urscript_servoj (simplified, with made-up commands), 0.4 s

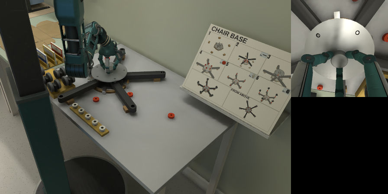R joints -56 -6 112 -33 -82 -126, 298 213 864, 1 0 -100, -100 2 -1, 36, tips 0 -27 152, 22 13 152, -23 13 152. Torso joints 767. Base. Camera -169 -935 1640, 41 67 -61, 87 -50 4
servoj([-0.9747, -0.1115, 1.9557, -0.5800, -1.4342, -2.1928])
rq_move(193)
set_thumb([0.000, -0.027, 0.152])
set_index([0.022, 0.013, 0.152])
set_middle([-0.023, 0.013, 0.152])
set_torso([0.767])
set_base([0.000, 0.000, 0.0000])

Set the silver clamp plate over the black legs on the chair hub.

servoj([-0.9751, -0.1154, 1.9059, -0.5852, -1.3890, -2.1621])
rq_move(219)
set_thumb([0.000, 0.000, 0.138])
set_index([-0.007, -0.008, 0.131])
set_middle([0.006, -0.005, 0.133])
set_base([0.000, 0.000, 0.0001])
